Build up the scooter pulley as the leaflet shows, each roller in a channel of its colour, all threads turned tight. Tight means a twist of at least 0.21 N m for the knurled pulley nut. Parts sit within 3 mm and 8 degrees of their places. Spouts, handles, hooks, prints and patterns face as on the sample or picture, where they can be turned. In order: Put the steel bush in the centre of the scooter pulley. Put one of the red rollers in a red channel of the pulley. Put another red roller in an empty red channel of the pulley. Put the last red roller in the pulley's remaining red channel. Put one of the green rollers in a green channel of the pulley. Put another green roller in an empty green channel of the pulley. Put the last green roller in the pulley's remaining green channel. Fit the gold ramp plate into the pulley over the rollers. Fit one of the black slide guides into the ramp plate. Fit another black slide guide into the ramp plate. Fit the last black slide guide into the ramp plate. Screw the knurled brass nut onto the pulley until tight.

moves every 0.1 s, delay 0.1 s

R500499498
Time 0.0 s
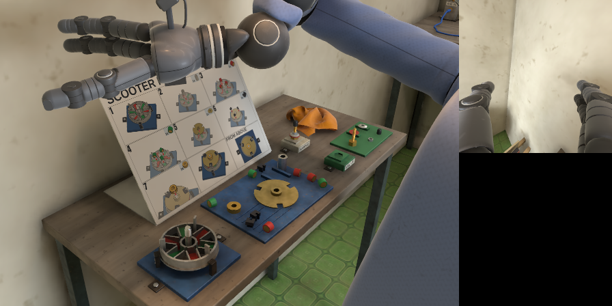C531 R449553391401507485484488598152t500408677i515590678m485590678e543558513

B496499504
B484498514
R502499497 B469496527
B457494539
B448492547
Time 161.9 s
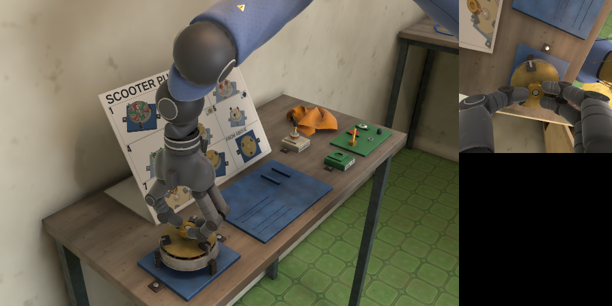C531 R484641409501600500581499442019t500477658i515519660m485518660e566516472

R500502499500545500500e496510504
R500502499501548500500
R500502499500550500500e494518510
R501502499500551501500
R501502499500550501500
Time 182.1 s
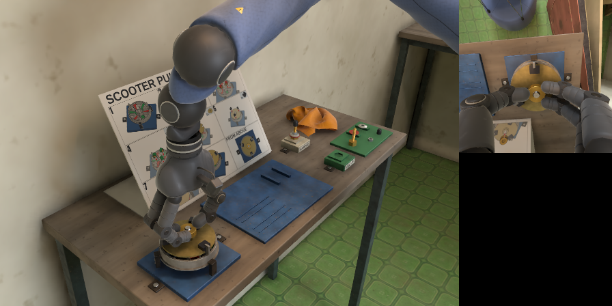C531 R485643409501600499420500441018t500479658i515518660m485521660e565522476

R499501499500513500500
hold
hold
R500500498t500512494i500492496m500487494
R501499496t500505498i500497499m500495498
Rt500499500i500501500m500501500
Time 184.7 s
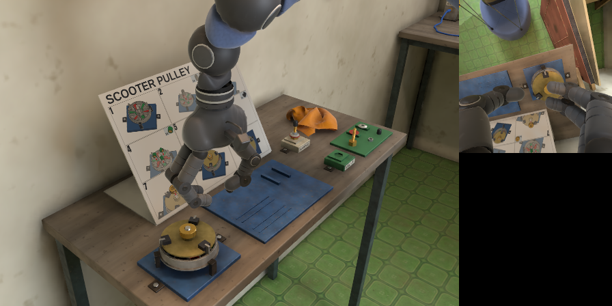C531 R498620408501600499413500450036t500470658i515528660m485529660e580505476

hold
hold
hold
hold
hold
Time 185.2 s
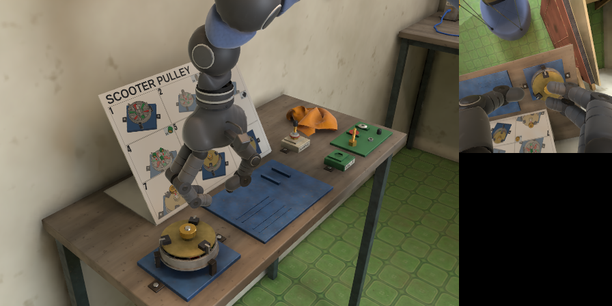C531 R498620408501600499413500450036t500470658i515528660m485529660e580505476

done
